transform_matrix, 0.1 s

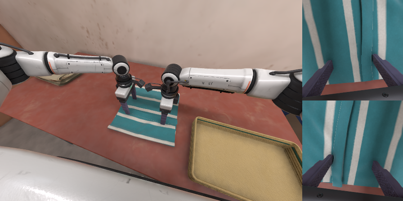R 452 5 819, 4 0 -100, 100 -5 4, 100. L 474 205 818, 3 0 -100, -100 4 -3, 100. Base. Head 12 50. Camera 145 16 1287, 63 13 -77, 21 -98 0
right matrix: 0.045 0.998 0.036 0.452 0.999 -0.045 -0.002 0.005 0.000 0.036 -0.999 0.819; gripper: 0.100
left matrix: -0.040 -0.999 0.034 0.474 -0.999 0.040 0.000 0.205 -0.001 -0.034 -0.999 0.818; gripper: 0.100
base: 0.000 0.000 0.000
head: 0.210 0.874

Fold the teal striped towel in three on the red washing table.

right matrix: 0.046 0.998 0.038 0.461 0.999 -0.046 -0.002 0.005 0.000 0.038 -0.999 0.819
left matrix: -0.040 -0.999 0.037 0.482 -0.999 0.040 0.000 0.205 -0.001 -0.037 -0.999 0.818
